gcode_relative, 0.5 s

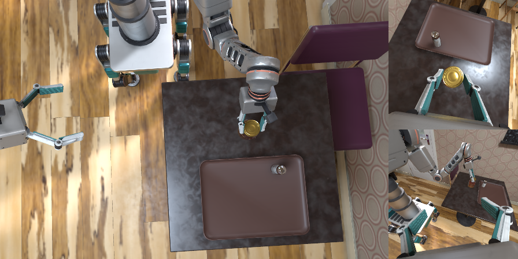R 525 -85 380, -24 80 -55, 88 42 23, 144. L 576 427 153, 47 2 -88, 5 -100 0, 58. Camera 664 234 1125, -9 0 -100, 6 100 -1

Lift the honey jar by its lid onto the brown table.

T2 G91 G1 X-72.5 Y32.0 Z-26.1 A0.1 B-0.4 C3.6 S45.1
